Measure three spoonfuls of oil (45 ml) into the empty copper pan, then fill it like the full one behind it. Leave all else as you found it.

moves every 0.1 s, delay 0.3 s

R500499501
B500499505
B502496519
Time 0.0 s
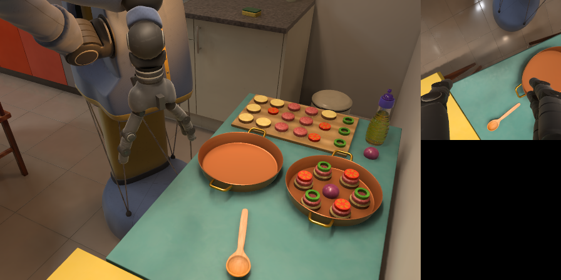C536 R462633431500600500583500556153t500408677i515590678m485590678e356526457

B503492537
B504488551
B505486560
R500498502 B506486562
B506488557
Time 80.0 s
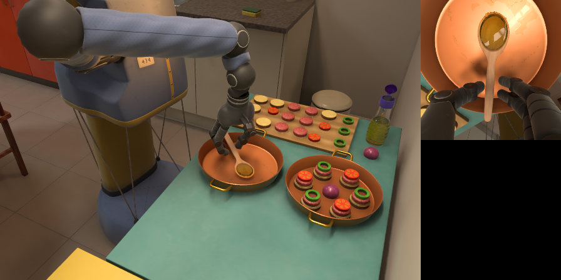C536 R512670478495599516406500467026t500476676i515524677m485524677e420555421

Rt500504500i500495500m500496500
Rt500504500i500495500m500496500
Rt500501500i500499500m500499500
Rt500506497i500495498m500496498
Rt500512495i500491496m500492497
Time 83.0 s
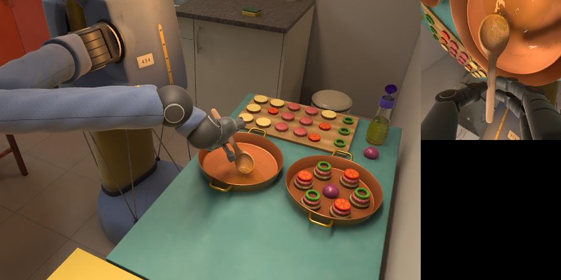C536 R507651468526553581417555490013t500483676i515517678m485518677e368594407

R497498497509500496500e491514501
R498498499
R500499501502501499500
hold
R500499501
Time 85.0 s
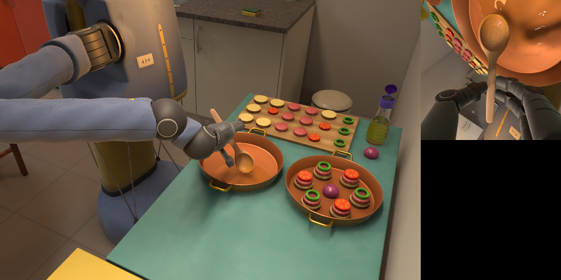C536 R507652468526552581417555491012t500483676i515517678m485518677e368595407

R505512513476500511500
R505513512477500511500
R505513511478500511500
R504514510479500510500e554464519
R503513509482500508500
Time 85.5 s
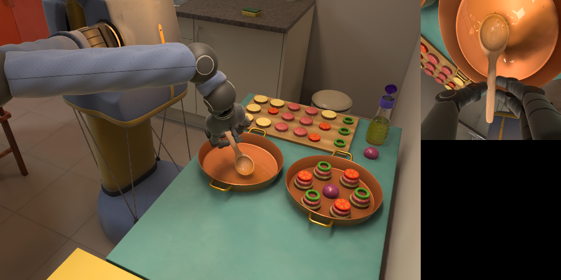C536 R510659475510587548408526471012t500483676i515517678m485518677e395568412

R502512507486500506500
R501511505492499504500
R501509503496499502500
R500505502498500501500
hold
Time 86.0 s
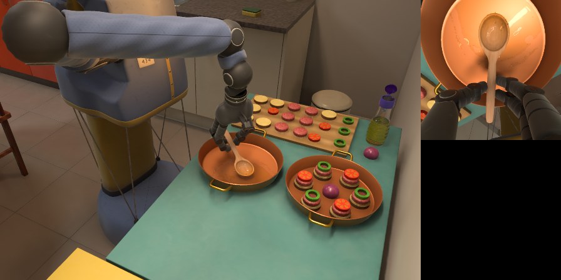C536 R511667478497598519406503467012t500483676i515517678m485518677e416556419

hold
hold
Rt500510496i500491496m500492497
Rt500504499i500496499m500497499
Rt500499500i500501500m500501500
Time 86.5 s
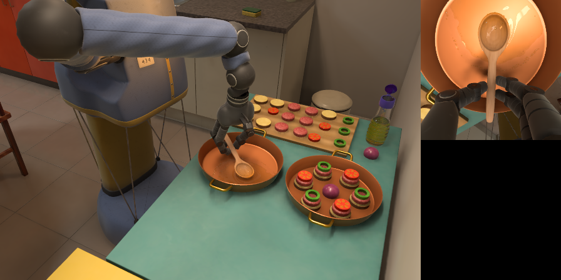C536 R511669478495599516406500467012t500483676i515517678m485518678e420555420

Rt500498500i500502500m500502500
Rt500497500i500503500m500503500
Rt500497500i500504500m500504500
Rt500491500i500509500m500509500
Rm500507500
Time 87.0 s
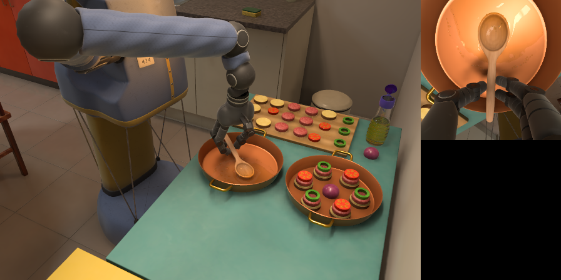C536 R511669478495599516406500467016t500480676i515518678m485519678e420555420

Rt500494500
hold
Ri500501500
hold
hold
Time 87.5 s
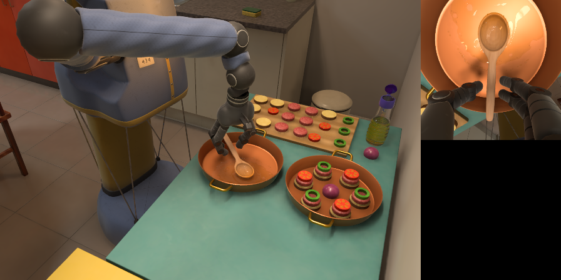C536 R511669478495599516406500467034t500471676i515527678m485528678e420556420

R500493501t500497500i500503500m500503500
R500485502499499499500t500489500i500511500m500511500
R502473503497498497500t500481500i500519500m500519500
R506464504496497495500t500482500i500519500m500519500e492479510
R520464509493495493500t500488500m500512500
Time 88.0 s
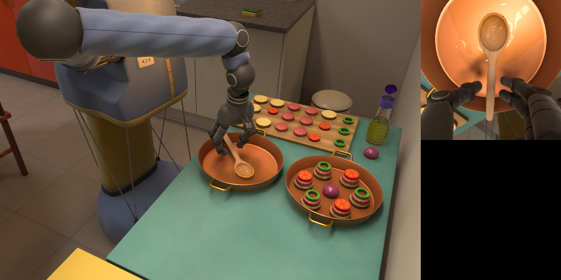C536 R511669478495599516406500467037t500470677i515529678m485529678e420555421

R535471514490493492500
R546483517489493491500i500502500
R550494518488493490500e540485522
R551498518488492490500e542487524
R551498518488492490500e542490525
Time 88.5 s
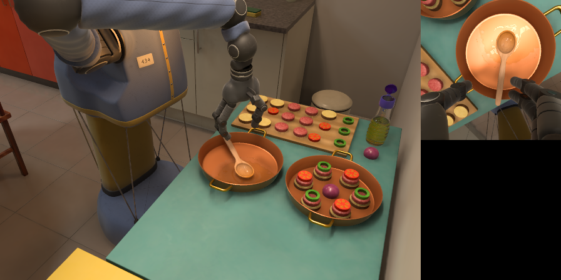C536 R520653481504600505409506459079t500449677i515550678m485550678e422543428

R550498519488493490500e541492526
R551498519488493489500e540494527
R551499519488492489500e539496527
R551499518488492489500e538497528
R550499518488493490500e538499529
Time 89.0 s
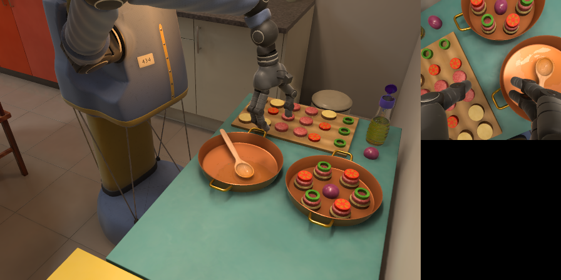C536 R549651490522597485417510445080t500448677i515550678m485550678e446536443

R551500518488493490500e538501530
R551500518488492489500e536503530
R551500518488492489500e535505530
R550500517488493489500e535507530
R550500516488493489500e533509530
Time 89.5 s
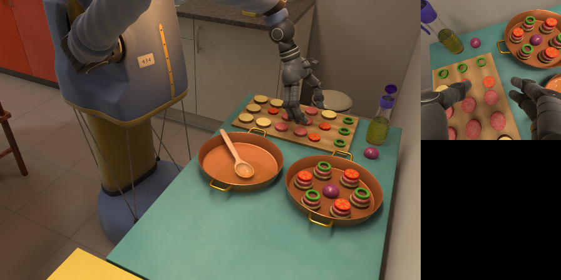C536 R577650499541586470428510431080t500448677i515550678m485550678e467533460

R546501513489493490500e529511527
R539504509489494492500
R530507502491495493500
R523509497492496494500
R516509494494497495500
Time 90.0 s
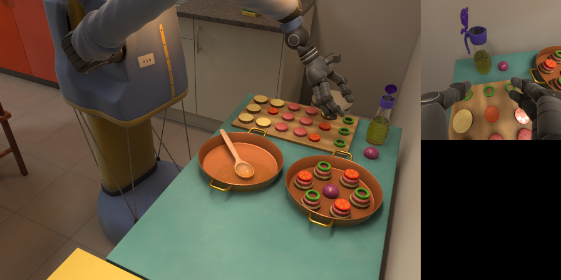C536 R605650507560570460440506420080t500448677i515550678m485550678e485536478

R510507494496498496500
R504504496497499498500
hold
hold
hold
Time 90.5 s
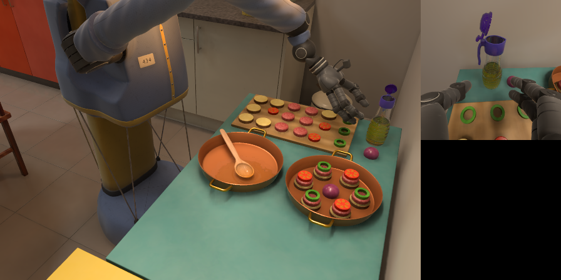C536 R617654506568558456445501416080t500448677i515550678m485550678e493541483

hold
hold
hold
hold
R503502499
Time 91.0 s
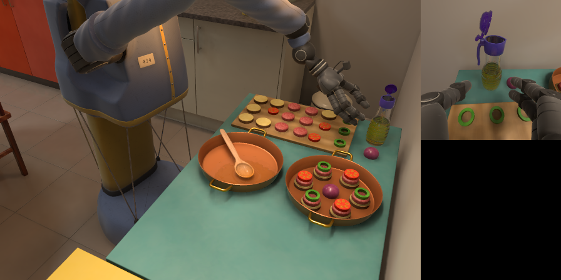C536 R617655505569557455446500416080t500448677i515550678m485550678e493542484

R507505497
R513510493
R517512489
R517512489
R515510491
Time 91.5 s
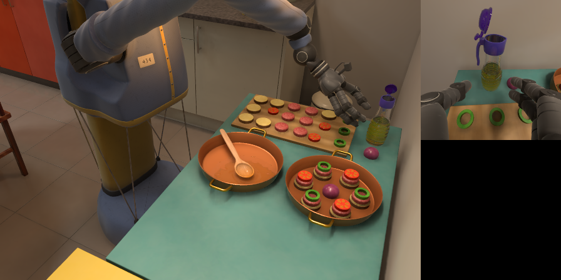C536 R619656504569557455446500416080t500448677i515550678m485550678e494543483

R513508492
R511507492e506510499
R510505494
R508503496
R504501498
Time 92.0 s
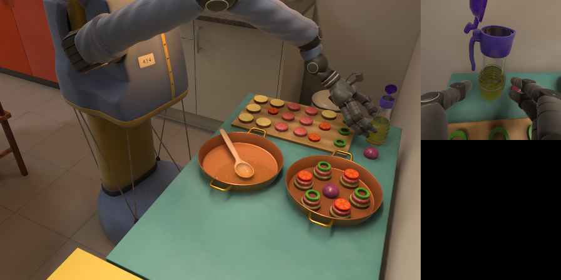C536 R628663498569557455445500416080t500448677i515550678m485550678e498550482

hold
hold
hold
Rt500505500i500495500m500495500
hold
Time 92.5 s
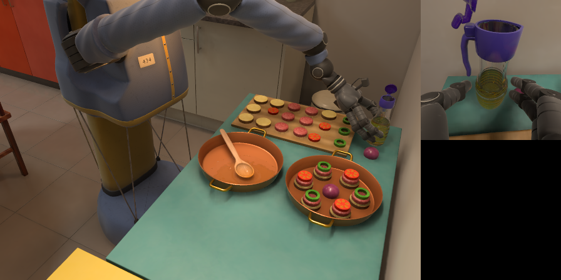C536 R631665496569557455445500416080t500448677i515550678m485550678e499552482

Rt500505500i500495500m500495500
Rt500505500i500495500m500495500
Rt500505500i500495500m500495500
Rt500505500i500495500m500495500
Rt500505500i500495500m500495500
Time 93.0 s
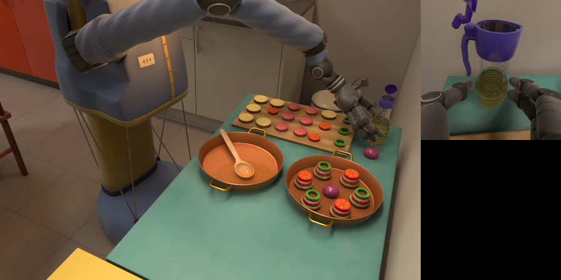C536 R631665496569557455446500416071t500453677i515546678m485546678e499552482

Rt500505500i500495500m500495500
Rt500505500i500495500m500495500
Rt500501500i500495500m500499500
Rt500502500i500499500m500499500
Rt500511497i500493498m500492498
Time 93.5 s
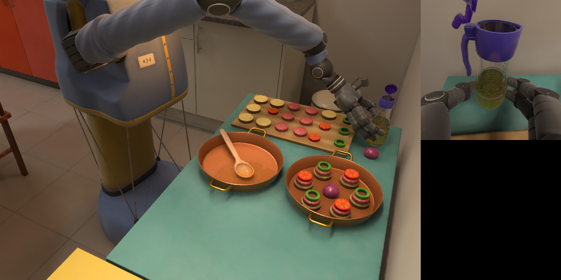C536 R631665496569557455446500416057t500460677i515539678m485539678e499552482

Rt500520495i500486497m500485497
Rt500524493i500482496m500482496
Ri500483496m500482496
Rt500523493i500482496m500481496
hold
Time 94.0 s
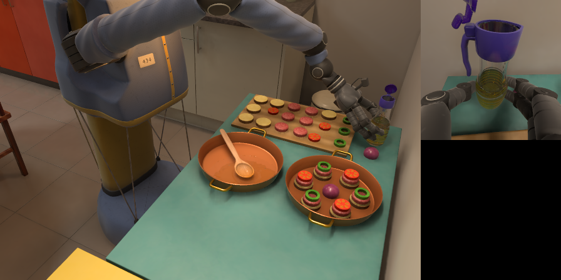C536 R631665496569557455446500416052t500462676i515536678m485537678e499552482

hold
hold
hold
hold
hold
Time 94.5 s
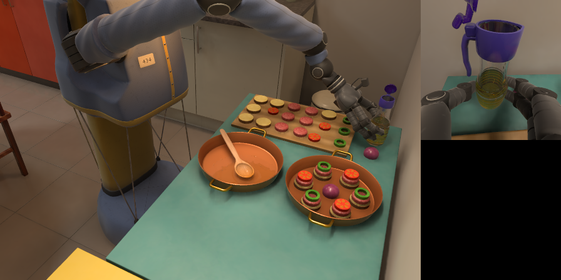C536 R631665496569557455446500416051t500463676i515536678m485537678e499552482

R499492501501500500500
R497485501502499500500
R488475499505497500500
R476470497509496500500
R462476494511495501500
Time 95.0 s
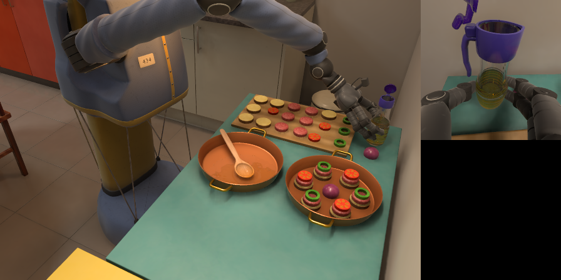C536 R631664496569558456446500416051t500463676i515536678m485537678e499552481

R455487494512493501500
R452494493512493500500e447498446
R451496493512493500500e446502449
R451495495512493501500
R451495495512493501500
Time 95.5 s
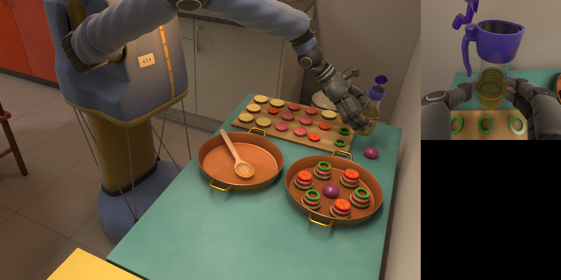C536 R616654494571564471452513413051t500463676i515536678m485537678e479544462

R451496494512494501500
R451497493513494501500e439518457
R451496493513493501500e436520460
R451495494512493501500e435524463
R451496494512493500500e434527467
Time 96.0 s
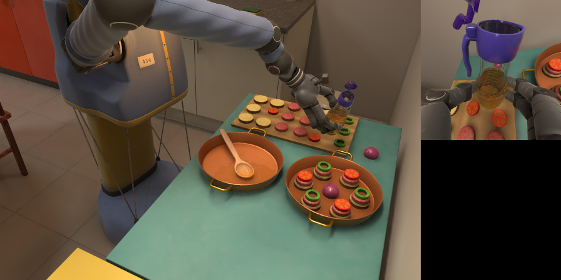C536 R590653491573568494462532413051t500463676i515536678m485537678e449547436

R452497494512493500500
R452497494512493501500
R452497494512493501500
R452496494512493501500e434531484
R451497494512493501500e435531489
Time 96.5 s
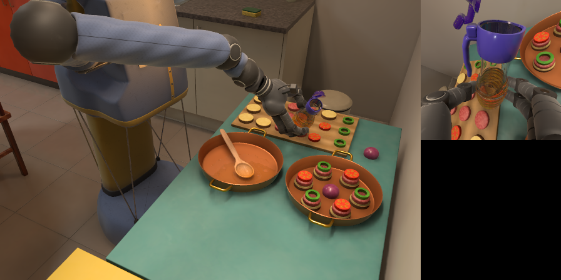C536 R563652487572567518472552419051t500463676i515536678m485537678e414558418

R451497494513493500500e436533493
R453498494513493500500
R460499494512493500500
R468501496512493500500
R473502497512494500500
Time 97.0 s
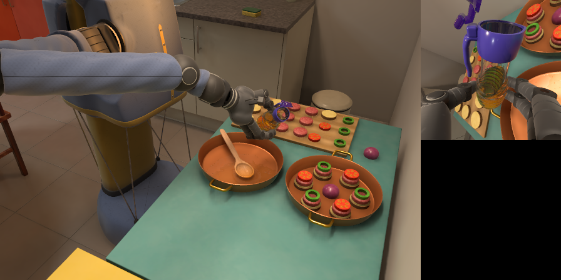C536 R537650484568561541481569430051t500463676i515536678m485537678e379574410

R475503497511494499500
R477503497511494499500
R479503497512494499500
R481504498512494499500e482520502
R482504499511495498500e484516503
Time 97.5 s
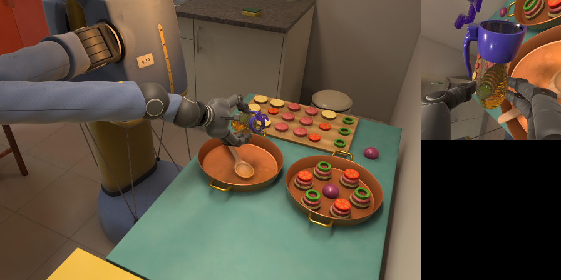C536 R519651482563549560489583445051t500463676i515536678m485537678e357590410

R487503499508496499500
R491501499506497499500
hold
hold
R500498502
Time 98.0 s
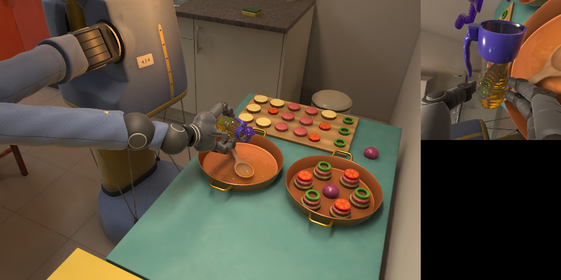C536 R509653480557534574495592462051t500464676i515537678m485537678e348598411

hold
hold
hold
R500498501501500501500
R500499502502500501500
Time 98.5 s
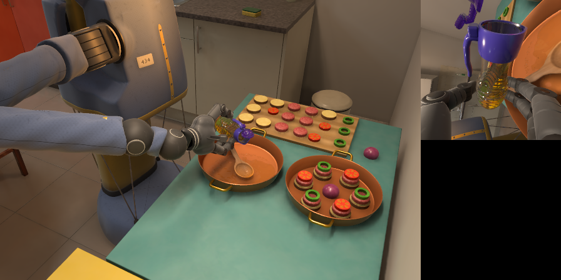C536 R508654480557532576496593464051t500464676i515537678m485537678e347600411

R500499502503500501500
R499498501503500501500
R499497501503500501500
R500497501502500501500
hold
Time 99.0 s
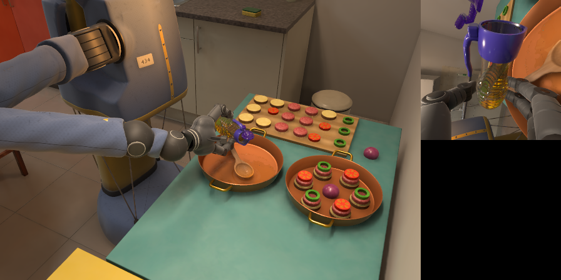C536 R508654481556530577495594467051t500464676i515537678m485537678e348600411

hold
R500498501500500500500
hold
hold
R500498502501500500500
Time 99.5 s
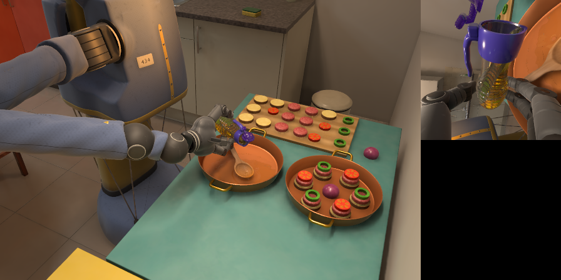C536 R508654480556528578493595470051t500464676i515537678m485537678e348601411

hold
hold
hold
R499498501500500500500
R499497501501500500500
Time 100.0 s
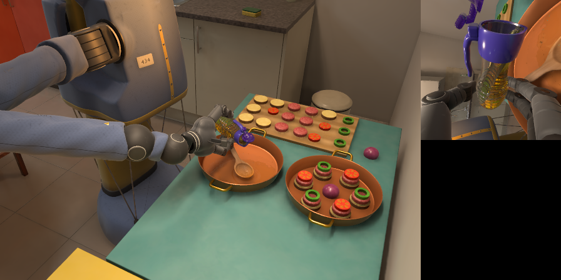C536 R508654481555527579493596472051t500464676i515537678m485537678e348601411

hold
R500498501
hold
hold
hold
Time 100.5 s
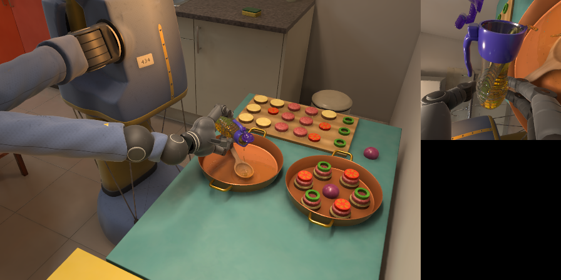C536 R508653481555526579493596473051t500464676i515537678m485537678e348602411

R500498501500500501500
hold
hold
hold
hold
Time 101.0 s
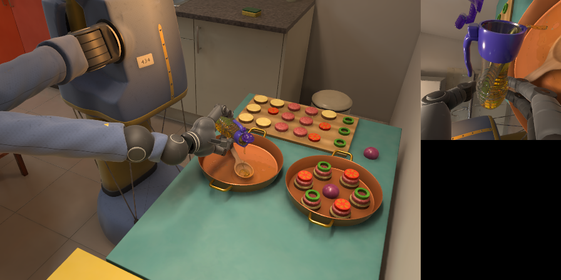C536 R508653480555527579492596473051t500464676i515537678m485537678e348602411

hold
hold
hold
hold
hold
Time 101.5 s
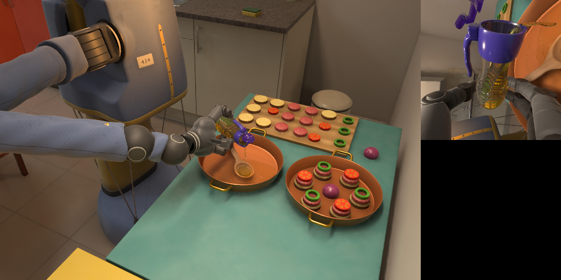C536 R508653480555527579492596473051t500464676i515537678m485537678e348602411

R500498501500500500500
hold
hold
R500498502500500500500
hold
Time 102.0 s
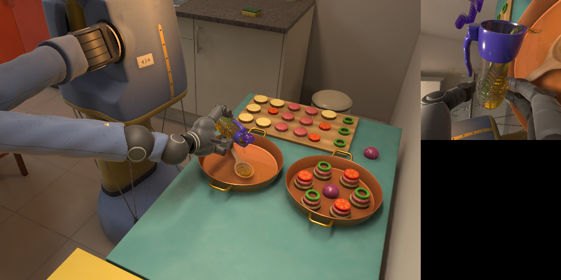C536 R508653480555527579492596473051t500464676i515537678m485537678e348602411

hold
hold
hold
hold
hold
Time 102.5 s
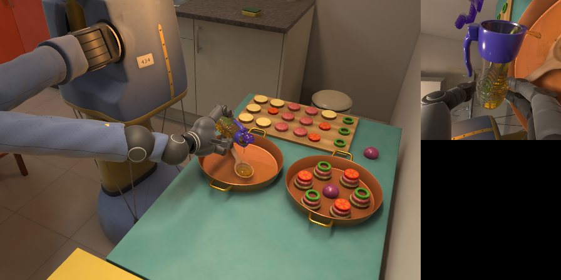C536 R508653481555526579492596474051t500464676i515537678m485537678e348602410

hold
hold
hold
hold
hold
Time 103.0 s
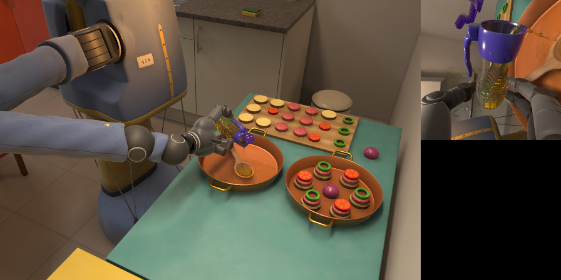C536 R508653481555526579492596474051t500464676i515537678m485537678e348602410

hold
hold
hold
hold
R499498501498500499500
